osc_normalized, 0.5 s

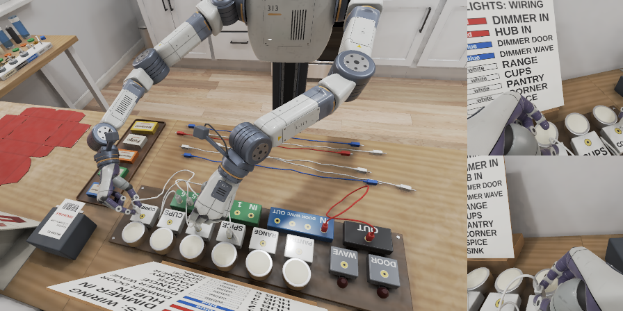R 759 -338 887, 16 68 -71, 98 -19 4, 2, tips 16 35 124, 16 58 125, 7 45 62, -10 43 56, -22 42 51. L 759 -139 943, -1 -57 -82, -100 2 0, 13, tips 16 -27 124, 15 -67 125, 6 -44 74, -10 -40 66, -22 -39 59. Base. Camera 1011 90 1485, -61 -25 -75, -25 96 -12

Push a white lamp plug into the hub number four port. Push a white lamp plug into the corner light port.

[-0.004, -0.009, -0.055, 0.005, -0.027, 0.000, 1.00, 0.000, 0.000, 0.000, 0.000, 0.000, 0.000, 0.000, 0.000, 0.000, 0.000, 0.000, 0.000, 0.000, 0.000, 0.000, 0.000, 0.000, 0.000, 0.000, 0.000, 0.000, 0.73, 0.000, 0.000, 0.000, 0.000, 0.000, 0.000, 0.000, 0.000, 0.000, 0.000, 0.000, 0.000, 0.000, 0.000, 0.000, 0.000, 0.000, 0.000]
